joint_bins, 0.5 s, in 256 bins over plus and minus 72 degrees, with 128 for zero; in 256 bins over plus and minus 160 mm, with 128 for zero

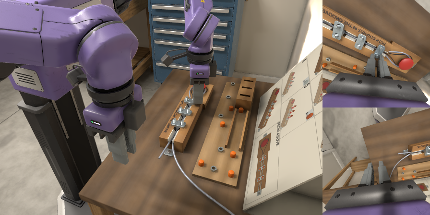R joints 160 53 25 121 -34 -87 68, 418 -277 143, 0 0 -100, 1 100 0, 18. L joints 127 16 49 104 -38 -69 104, 456 52 58, 0 1 -100, -34 94 1, 12. Torso joints 706. Base. Camera 623 -520 472, -36 71 -60, 91 42 -5

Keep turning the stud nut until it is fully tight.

128 128 128 128 128 128 128 48 118 133 139 127 120 118 79 1 128 128 128 128
